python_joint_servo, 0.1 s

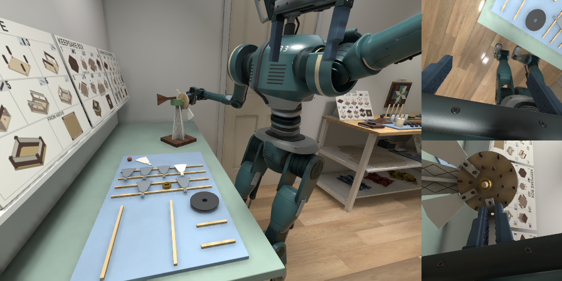R joints -35 36 71 75 133 -97 -13, 211 -590 1038, 84 54 -5, -13 28 95, 10. L joints 142 67 -107 115 -58 109 -129, 331 301 1242, 0 -1 -100, 0 -100 1, 110. Torso joints 460. Base. Camera 665 569 1209, -46 -82 -34, -88 48 4
right.servo_j([-0.618, 0.628, 1.243, 1.305, 2.315, -1.687, -0.231])
right.gripper.move(0.010)
left.servo_j([2.470, 1.171, -1.864, 2.008, -1.017, 1.906, -2.256])
left.gripper.move(0.110)
torso.move(0.460)
base.move(0.000, 0.000, 0.000)

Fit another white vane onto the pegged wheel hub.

right.servo_j([-0.600, 0.626, 1.227, 1.301, 2.322, -1.680, -0.217])
right.gripper.move(0.000)
